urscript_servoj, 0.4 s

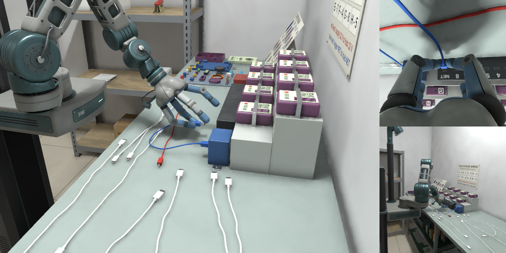R joints 58 -120 32 131 38 -4 15, 501 85 856, 69 -1 -72, 53 68 50, 81, tips 0 -17 156, 22 0 157, 0 83 158, -84 0 159. Torso joints 575. Base. Camera 743 -795 1276, -26 86 -44, 96 28 -1
servoj([1.0192, -2.1027, 0.5527, 2.2790, 0.6674, -0.0753, 0.2549])
rq_move(126)
set_thumb([0.000, -0.017, 0.156])
set_index([0.022, 0.000, 0.157])
set_middle([0.000, 0.083, 0.158])
set_ring([-0.084, 0.000, 0.159])
set_torso([0.575])
set_base([0.000, 0.000, 0.0000])

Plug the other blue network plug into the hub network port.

servoj([1.0128, -2.0622, 0.6256, 2.2059, 0.7028, -0.1029, 0.3281])
rq_move(150)
set_thumb([0.000, -0.007, 0.151])
set_index([-0.002, 0.000, 0.144])
